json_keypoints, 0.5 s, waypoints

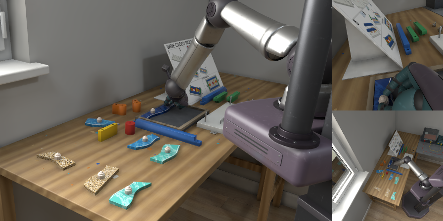R 781 -16 37, 72 17 -68, 23 -97 0, 6, tips 15 31 124, 16 60 126, 7 45 63, -10 42 56, -22 41 51. Camera -468 627 522, 84 -42 -35, -43 -90 6
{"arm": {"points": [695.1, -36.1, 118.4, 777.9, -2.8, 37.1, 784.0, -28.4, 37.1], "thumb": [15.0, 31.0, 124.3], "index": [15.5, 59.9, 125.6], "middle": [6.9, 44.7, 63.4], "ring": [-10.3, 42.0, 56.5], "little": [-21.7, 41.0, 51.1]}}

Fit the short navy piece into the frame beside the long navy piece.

{"arm": {"points": [696.8, -32.7, 122.5, 779.0, 0.8, 40.5, 785.4, -26.3, 40.5], "thumb": [15.1, 29.1, 124.2], "index": [15.5, 62.3, 125.5], "middle": [6.9, 44.8, 63.4], "ring": [-10.0, 41.9, 56.5], "little": [-21.3, 41.0, 50.9]}}
